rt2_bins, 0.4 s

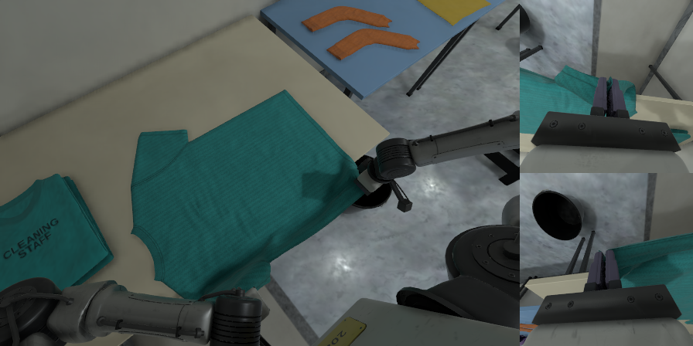R 215 -434 47, -1 0 -100, 0 100 0, 4. L 172 32 117, -1 0 -100, 1 100 0, 5. Base. Head -37 66. Camera 207 -36 703, 32 -24 -92, -60 -80 0

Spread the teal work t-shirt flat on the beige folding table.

0 126 128 128 127 126 128 255 125 128 126 128 126 129 237 128 128 128 128 128
